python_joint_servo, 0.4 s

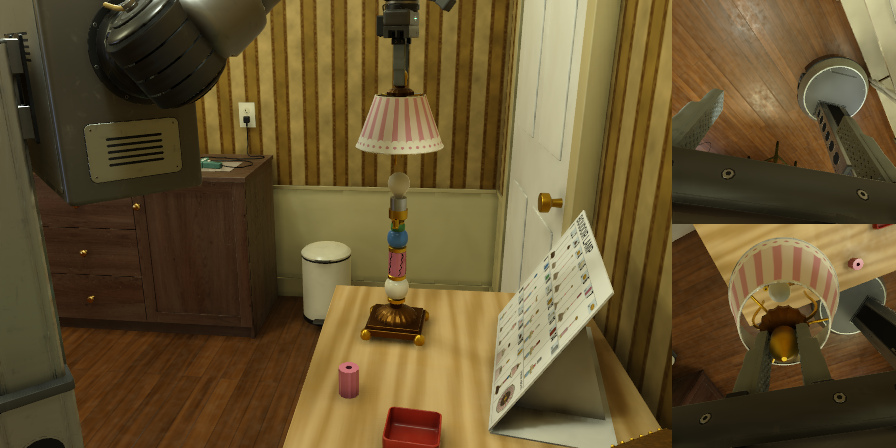R joints 129 -1 -124 71 -72 47 30, 583 -77 1292, 0 0 -100, -80 -61 0, 25. L joints 1 133 3 127 -63 35 136, 332 478 1273, 0 0 -100, 0 -100 0, 110. Torso joints 870. Base. Camera -174 -912 1364, 56 77 -31, 81 -59 -1
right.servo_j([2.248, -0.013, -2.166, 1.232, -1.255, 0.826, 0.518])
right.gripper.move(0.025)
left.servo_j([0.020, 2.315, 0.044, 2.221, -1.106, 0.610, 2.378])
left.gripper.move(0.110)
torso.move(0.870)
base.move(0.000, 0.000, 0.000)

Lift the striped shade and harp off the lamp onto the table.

right.servo_j([2.330, 0.239, -2.105, 1.593, -1.243, 0.723, 0.845])
right.gripper.move(0.000)
left.servo_j([0.022, 2.313, 0.044, 2.224, -1.106, 0.607, 2.380])
torso.move(0.871)
base.move(0.000, 0.000, -0.001)
